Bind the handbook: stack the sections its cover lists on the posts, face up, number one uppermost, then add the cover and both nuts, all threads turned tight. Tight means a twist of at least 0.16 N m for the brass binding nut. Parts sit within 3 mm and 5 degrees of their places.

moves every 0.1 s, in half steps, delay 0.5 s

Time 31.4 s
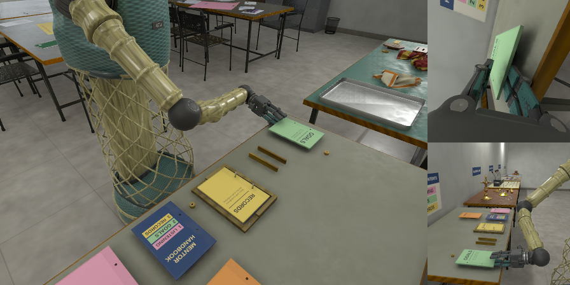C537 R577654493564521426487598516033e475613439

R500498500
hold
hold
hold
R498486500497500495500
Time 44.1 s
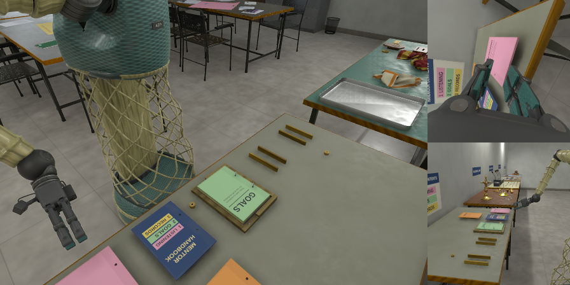C537 R411642340558543431472590532033e310520385

R523504484
R523498484
R525496484
R522498488500500502483
hold
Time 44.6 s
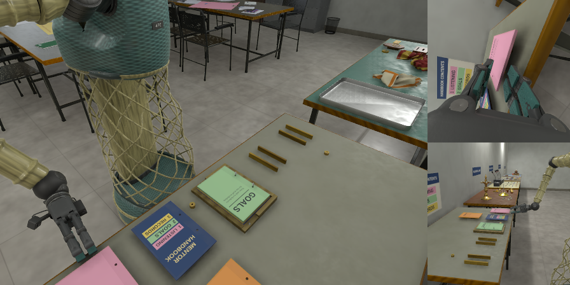C537 R415652338564523427485597517033e318535379

R502498500500500502467
R500498502499500504500
R500496502499500504500
hold
R500498502
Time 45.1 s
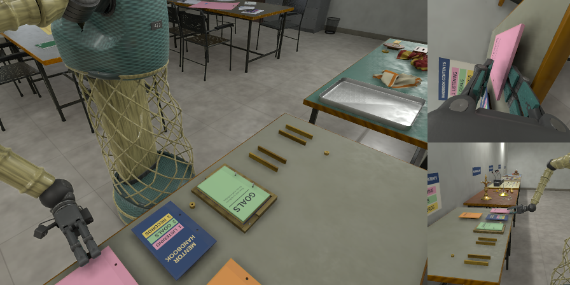C537 R421653333564520426487598516032e321539377

hold
hold
hold
hold
hold
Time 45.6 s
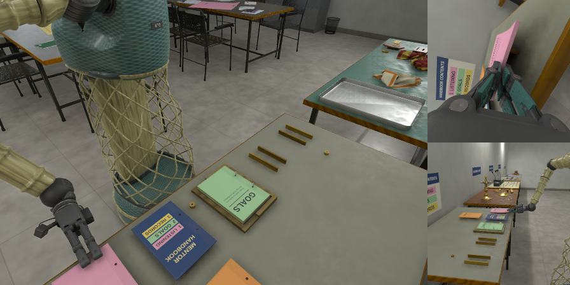C537 R421653333564522426485598515006e321538377

R498500498
R500500498
hold
hold
hold
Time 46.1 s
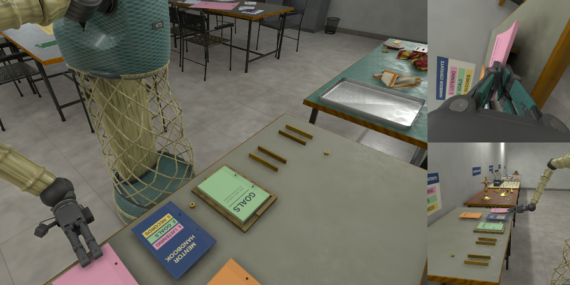C537 R421653333564522426485598515006e321539377

R503484505496500497500
R505466507491500492500
R508446510484500485500
R516430515478500478500
R530428526476500475500
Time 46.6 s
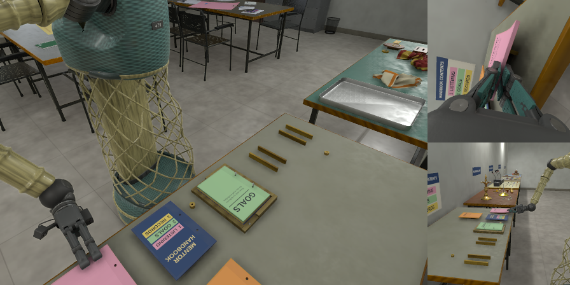C537 R421653332564522426485598515006e321539377

R544434540476500475500
R560450553479498480500
R570466565484498485500
R577484572492500490500e535554488
R579494573495500495500
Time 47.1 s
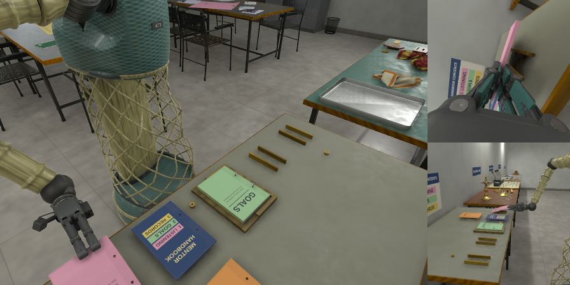C537 R423643334565508424494600506006e320537378

R577502572
R581500573498498498500
R580500575
R580500577498498500500
R578502575e555568498
